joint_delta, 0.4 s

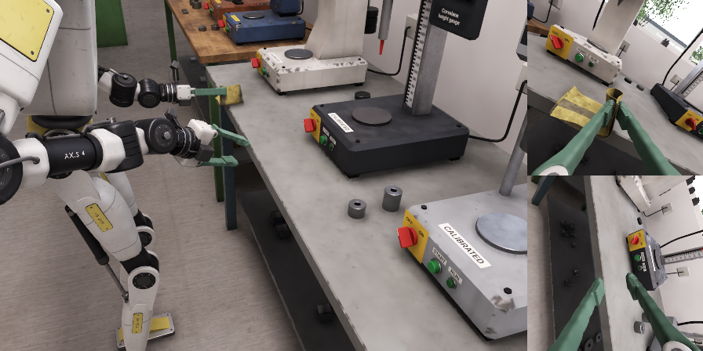R joints -22 47 -30 129 13 -21 -54, 333 -227 963, 77 41 -48, 53 0 85, 41. L joints -17 19 -29 99 36 11 36, 407 280 911, 100 2 -10, 5 -93 36, 2. Torso joints 588. Camera 128 -1146 1499, 24 80 -54, 96 -29 0

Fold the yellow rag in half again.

L478489571508436501768498
